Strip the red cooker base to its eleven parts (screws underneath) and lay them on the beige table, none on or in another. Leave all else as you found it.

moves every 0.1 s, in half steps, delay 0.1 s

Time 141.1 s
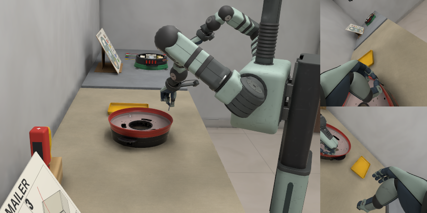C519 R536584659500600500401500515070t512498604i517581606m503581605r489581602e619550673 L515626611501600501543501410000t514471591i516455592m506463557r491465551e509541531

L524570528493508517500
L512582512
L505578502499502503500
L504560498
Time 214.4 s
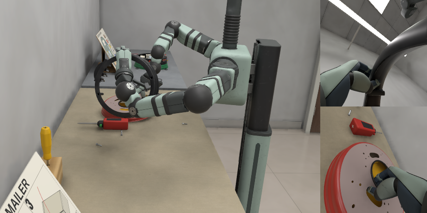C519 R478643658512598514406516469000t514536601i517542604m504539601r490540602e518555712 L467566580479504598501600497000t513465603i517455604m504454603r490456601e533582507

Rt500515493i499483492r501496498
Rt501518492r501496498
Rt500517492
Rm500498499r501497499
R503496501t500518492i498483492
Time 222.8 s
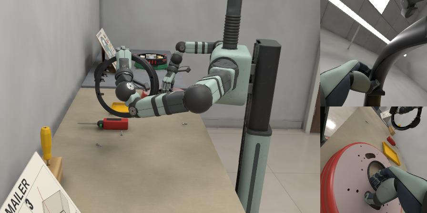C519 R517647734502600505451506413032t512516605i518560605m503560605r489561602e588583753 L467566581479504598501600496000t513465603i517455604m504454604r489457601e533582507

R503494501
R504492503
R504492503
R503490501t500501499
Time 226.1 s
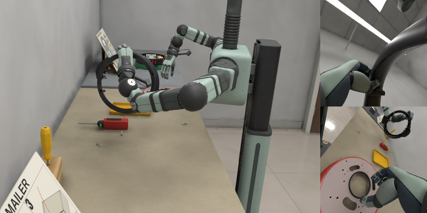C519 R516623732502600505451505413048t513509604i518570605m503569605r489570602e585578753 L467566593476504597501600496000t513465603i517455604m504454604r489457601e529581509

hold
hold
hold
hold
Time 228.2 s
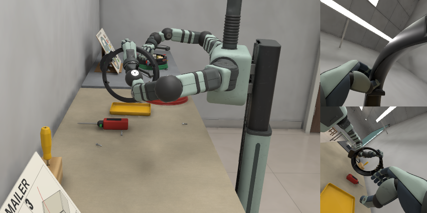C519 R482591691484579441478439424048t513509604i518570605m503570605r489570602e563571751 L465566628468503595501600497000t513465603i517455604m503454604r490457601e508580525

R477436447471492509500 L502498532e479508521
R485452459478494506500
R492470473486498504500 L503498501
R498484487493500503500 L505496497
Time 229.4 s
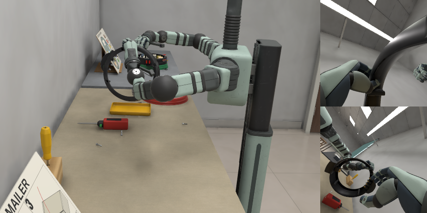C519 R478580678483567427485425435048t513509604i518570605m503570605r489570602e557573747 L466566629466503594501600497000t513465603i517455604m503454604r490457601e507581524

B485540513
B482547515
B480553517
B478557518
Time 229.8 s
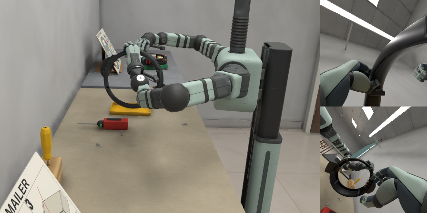C519 R480580653486567427488426434048t513509604i518570605m503570605r489570602e556573728 L471566603462503592501600497000t513465603i517455604m503454604r490457601e515581503

B477560519
B476562520
B476562520
B476560520
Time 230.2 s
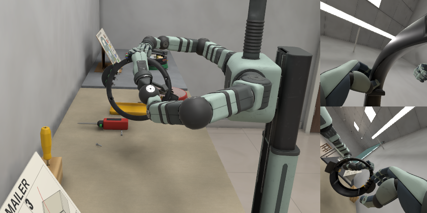C519 R485580618490567426492426434048t513509604i518570605m503570605r489570602e557573699 L479566568456503590501600497000t513465603i517455604m503454604r490457601e528581472

B477558519
B479554518
B481549516
B484542513
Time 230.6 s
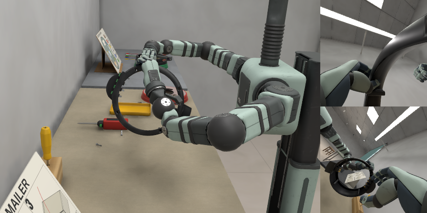C519 R493580582495567426496426433048t513509604i518570605m503570605r489570602e559573664 L489566532451503587501600498000t513465603i517455604m503454604r490457601e547581436

B487535511
B490526509
B494517505
L501498506 B498507502
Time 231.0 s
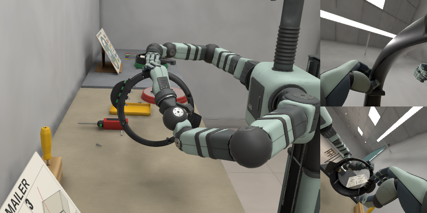C519 R496580567497567426498426433048t513509604i518570605m503570605r489570602e561573652 L495566517449503586501600498000t513465603i517455604m503454604r490457601e554581424

hold
hold
hold
hold
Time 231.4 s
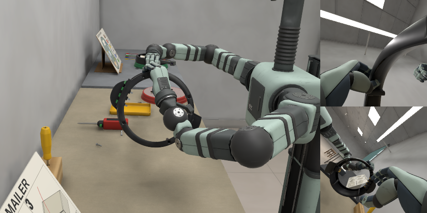C519 R496580568497567426498426433048t513509604i518570605m503570605r489570602e561573650 L494566517449503586501600497000t513465603i517455604m503454604r490457601e555581422

hold
hold
hold
hold
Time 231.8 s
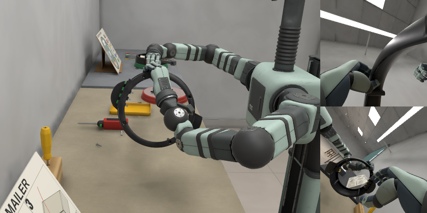C519 R496580567497567426498426433048t513509604i518570605m503570605r489570602e561573650 L495566516448503586501600497000t513465603i517455604m503454604r490457601e555581422

hold
R515496484488496508500t500502500i500499500m500499500r500499500
R526494470476494516500t500505500i500498500r500498500
R528494467471494518500t500516499i500492500m500496500
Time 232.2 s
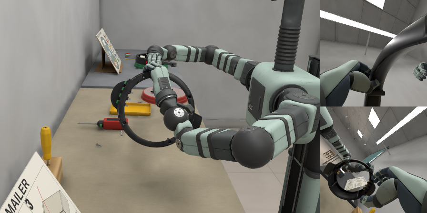C519 R499579564495560420504420440046t513510604i518569605m503569605r489570602e561576650 L494566517449503586501600497000t513465603i517455604m503454604r490457601e555581422

R528492465469494519500t500503500i500498500m500499500
R529494464470492516500t500497500
R529492464471492518500i500503500
R529492462469492519500
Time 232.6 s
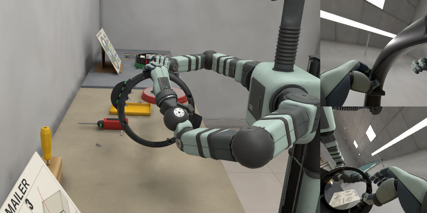C519 R504577557493543410517411457040t513514604i518566605m503568605r489568602e560580650 L494566517449503586501600497000t513465603i517455604m503454604r490457601e555581422

R529494462469492519500
R528494465471492518500
R528494465470494516500
R529494462470494516500
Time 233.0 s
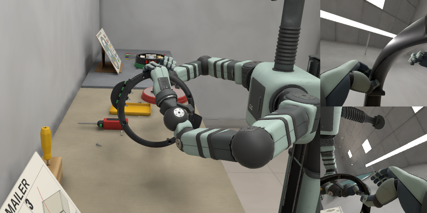C519 R509575549493520402532408478044t513511604i518567605m503568605r489568602e554586646 L494566517449503586501600497000t513465603i517455604m503454604r490457601e555581422

R528494460471492518500
R526492452471492518500
R525492441473494517500
R519492438481496511500e460530448
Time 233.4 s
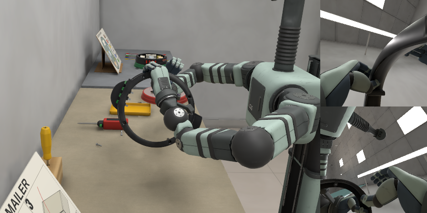C519 R514573539497498400545411501044t513511604i518567605m503568605r489568602e546593638 L494566517448503586501600497000t513465603i517455604m503454604r490457601e555581422

R512492441490496507500
R508494447
R505494451498500501500
R503494459
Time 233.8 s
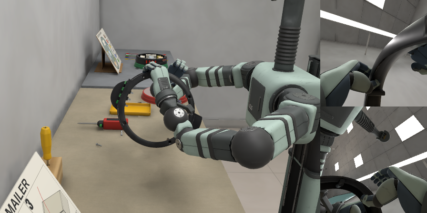C519 R516571526500490400549413508044t513511604i518567605m503568605r489568602e538596628 L494566516449503586501600497000t513465603i517455604m503454604r490457601e555581422

R501496471
R502498486
Lt501479490
hold
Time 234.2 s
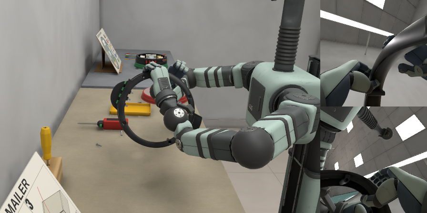C519 R516571520499490401549413508044t513511604i518567605m503568605r489568602e535596623 L494566516449503586501600497000t513465603i517455604m503454604r490457601e555581422

hold
Rt500502500i500498500m500499500r500498500
Rt500506500i500495500m500495500r500495500
hold
Ri500495500m500495500r500495500
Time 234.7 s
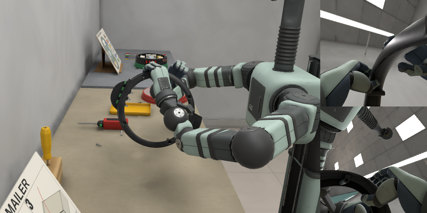C519 R516571520499490400549413508039t513514604i518565605m503565605r489566602e535596624 L494566516449503586501600497000t513465603i517455604m503454604r490457601e555581422

Rt500504500i500495500m500496500r500495500
Ri500495500m500496500r500495500
Rt500503500i500495500m500496500r500495500
Rt500503500i500495500m500496500r500495500
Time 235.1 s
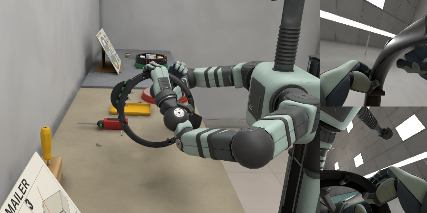C519 R516571520499490400549413508029t513518604i517559605m503560605r489560602e535596624 L494566516449503586501600497000t513465603i517455604m503454604r490457601e555581422

Rt499504500i500495500m500496500r500495500
Ri500495500m500496500r500495500
Rt500504500i500495500m500496500r500495500
Rt500504500i500495500m500496500r500495500
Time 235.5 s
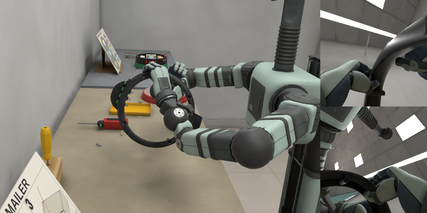C519 R516571520499490400549413508020t512522604i517553605m503556605r489554602e535596624 L494566516449503586501600497000t513465603i517455604m503454604r490457601e555581422

Rt500504500i500495500m500496500r500495500
Rt500504500i500495500m500496500r500495500
Rt500504500i500495500m500496500r500495500
Rt500504500i500494500m500495500r500495500
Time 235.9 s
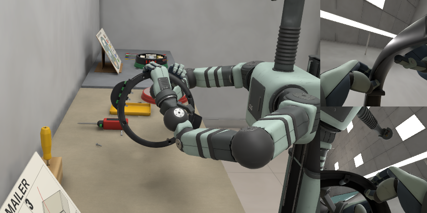C519 R516571520499490400549413508011t513526604i517547605m503551605r489548602e535596624 L494566516449503586501600497000t513465603i517455604m503454604r490457601e555581422

Rt500504500i500495500m500495500r500495500
Rt500504500m500495500
Rt500504500i500498499m500495500
Rt500501500i500497499m501500500
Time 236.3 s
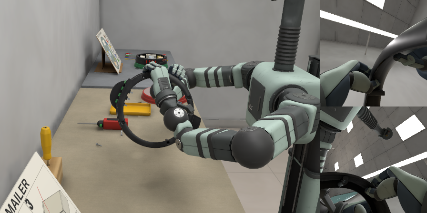C519 R516571520499490401549413508002t513530605i518543606m503545605r489543602e535596624 L494566516449503586501600497000t512465603i517455603m503454604r490457601e555581422

Rt501513495i499491496m500498498r501497499
Rt503525488i498485493m501495496r501496498
Rt505533481i498481490m500492495r501495498
hold
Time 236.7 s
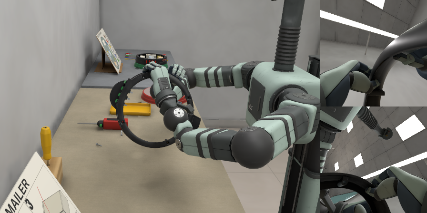C519 R516571520499490400549413508000t513531604i518541605m504543603r490542602e535596624 L494566516449503586501600497000t512465603i517455603m503454604r490457601e555581422

Rt504532482i497480489m500493497r501495498
Rr501494497
hold
Lt500484493i499513494r500502499
Lt500494498i500505498m500501500r500501500
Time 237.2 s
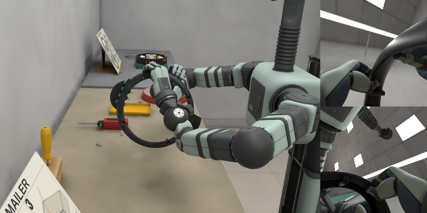C519 R516571520499490401549413508000t512532604i518541605m503543604r489542602e535596624 L494566516449503586501600497000t512465603i517455603m503454604r490457601e555581422

Lt500501500i501500500m500499500r500499500
Li503499500
Lt501500500i501499500m500498500r500499500
Lt500499499i500499500r500498500
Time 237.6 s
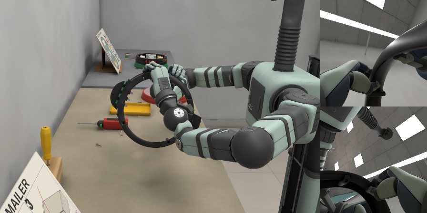C519 R516571520499490401549413508000t512532604i518541605m503542604r489542602e535596623 L494566516449503586501600497003t512469604i517454604m503454604r490456601e555581422

Lt500501499i500497500m500496500r500496500
Lt500506500i500492501m500493501r500491500
Lt501512500i501487501m500489501r500487501
R503498501 Lt501516500i501485501m500487501r500484501
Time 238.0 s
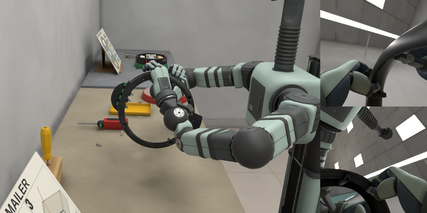C519 R516571520499490400549413508000t513532604i518541605m503542604r489542602e535596624 L494566516449503586501600497013t512474604i517449604m503448604r489451601e555581422

Lt501518500i501485501m500487501r500485501
Lt501519499i500486501m500487501r500486500
Ri497478488m501493496r501498499 Lt501518498i500487500m500488500r500487500
Lt500516498i500489500m501489500r500489500
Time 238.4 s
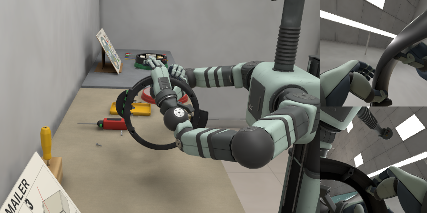C519 R516571520499490400549413508000t514533604i518542606m503541603r490539601e535596623 L495566516449503586501600497052t514496604i518431606m503433606r489432602e555581422

Lt500511499i500494500
Rr500501500 Lt500505500i500498500r500496500
Ri497477487m502495497r500499500 Lt499500501
Lt499496501
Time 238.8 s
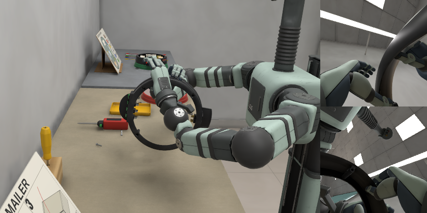C519 R516571520499490400548413508000t514533604i518542606m502540603r490539600e535596624 L494566516449503586501600497074t514510602i518423605m504424605r489423602e555581422

Lt498493501
Lt499492501
Lt498492501
Lt499493501
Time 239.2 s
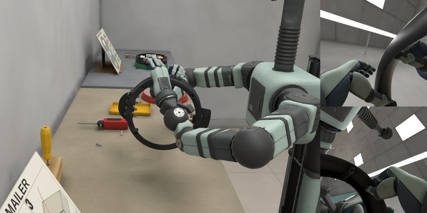C519 R516571520499490400549413508000t514533604i518542606m505541603r490538601e535596624 L494566516449503586501600497067t513503603i518424605m504424605r489423602e555581422

Lt499494500
Rt502530483m499495497r500498499
Lt499496500
R504498500
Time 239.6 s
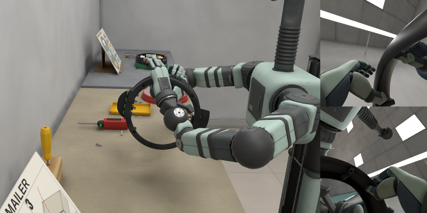C519 R516571520499490401549413508000t514533604i518542606m504541603r490539601e535596624 L494566516448503586501600497061t513497604i518424605m504424605r489423602e555581422

hold
R503498501t502530483i497477488m501494497r501497498 Lt499498501
L505496496
L510490475
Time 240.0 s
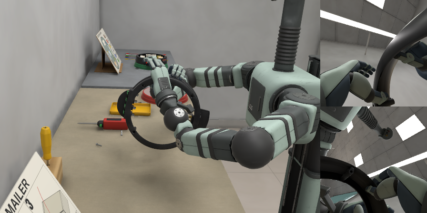C519 R516571520499490400549413508000t514533604i518542605m504541604r490538601e535596624 L495566516448503586501600497062t512498604i518424605m504424605r489423602e555581421

L521486450
R504496500 L528482425498498496500t500498500
L533480411495496494500
L529488417489492485500t499498500
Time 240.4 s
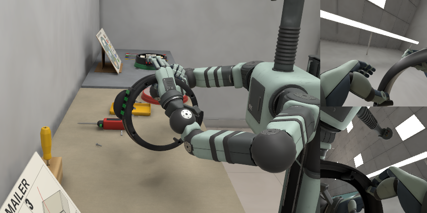C519 R516571520500490400549413509000t513532604i518541605m504541604r490539601e535596623 L499563504447505585503600496062t513498605i518424605m504424605r489423602e564579415

R502500504502502499500 L523500436482488475500
R495500509509508491500t501532483m500497498r499500500 L518508454480486472500t500501500
R491500513516516483500 L515512466480486472500t500502500
R487502515521520479500 L511512472478486473500
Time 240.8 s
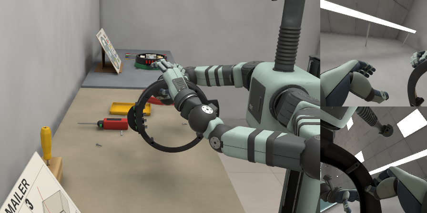C519 R515571521493497400543409499000t516532604i518543606m504538602r490537600e537593628 L503565489443528577524596484061t512497605i518424605m504424605r489423602e590578406

R487502515523518478500 L509512473477486471500
R486502513521518479500 L511514472477486471500
R486502513521520479500 L510514471480486472500
R488502512523520478500t498528485i497479489m500497499r501499500 L510514471480486472500
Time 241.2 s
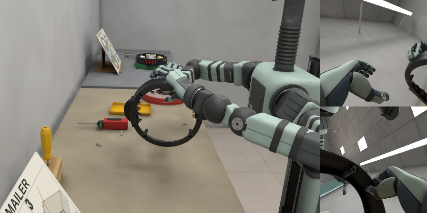C519 R511573524480516403525405479000t515532604i518542606m504540603r490538600e543587636 L505569482444551565546585473062t512498605i518424605m504424605r489423602e600579405

R488500512523518478500t499529484i497478489 L510514471478484473500
R486500513523518478500t499531482i497477487m500497498 L510514471477484471500
R486500513523518478500i497477488m501496498 L509514472479486470500
R485500511522518476500e518476516 L509514473480486472500e489486501
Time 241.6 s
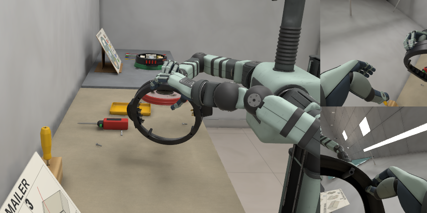C519 R507574527472537411504408461000t514532604i518542605m503541603r490538601e548580641 L507573475451572550566567467062t512498605i518424605m504424605r489423602e601578405

R485502511523520478500 L509514472480484472500e479476501
R485502511521520479500 L509514472480484472500
R486502509521522479500 L509514473477486471500
R485504505522522481500i497479489m499497498r500498499 L509514473477486471500
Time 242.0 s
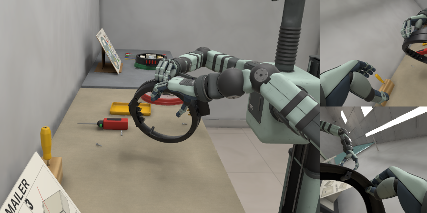C519 R503576529467555424481417448000t513531604i518541605m504541603r490538601e551574643 L509577468464587532582546467062t512498605i518424605m504424605r489423602e596572406

R486506502522522481500 L509514472480486472500
R485508501520526482500 L509516472480486472500
R486510498520526482500 L509516472480486472500
R485512496520526482500i497480489m501496498r501496498 L507516472478486473500
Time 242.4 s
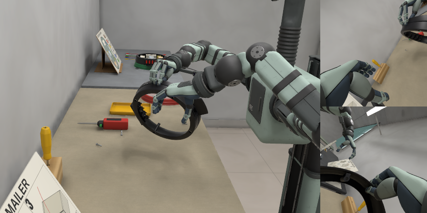C519 R500578530464569438462428442000t513531604i518541605m503541603r490539601e550567642 L511580462479596517592525470062t512498605i518424605m504424605r489423602e591565407

R482512495521528483500 L508516474478486473500
R482512495519528484500 L508514479482488475500e476454520
R484514494519528484500 L507510481487490482500e488460517
R484514494521528483500 L504504489493494490500
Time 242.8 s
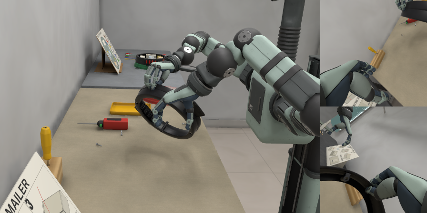C519 R495582529463581456442442443000t513531604i518541605m504541603r490538601e546557634 L512584456497600502597503477062t512498605i518424605m504424605r489423602e585556411

R484514494519528484500e478450435
R483520497518528482500m500497499e479458432
R482524500517528481500e481462432 L504498503
R482530500516528477500
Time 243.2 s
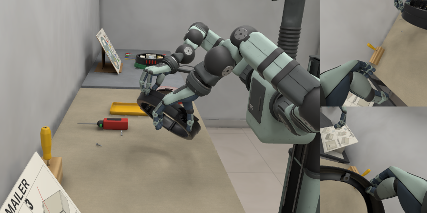C519 R491587529466591475424458450000t513532604i518541605m504541603r490538601e541546621 L512585455500600500598500479062t512498605i518424605m504424605r489423602e584554412

R485532501514524478500
R492518502509514487500
R501504502
hold
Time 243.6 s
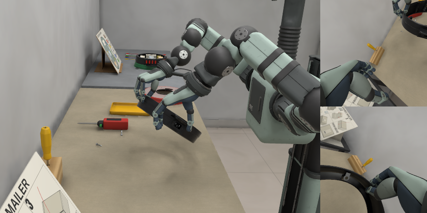C519 R488593529475596487413472459000t513532604i518542605m503541604r490538601e538541609 L512585455500600501598500479062t512498605i518424605m504424605r489423602e584554412

hold
hold
Rr501495497
hold
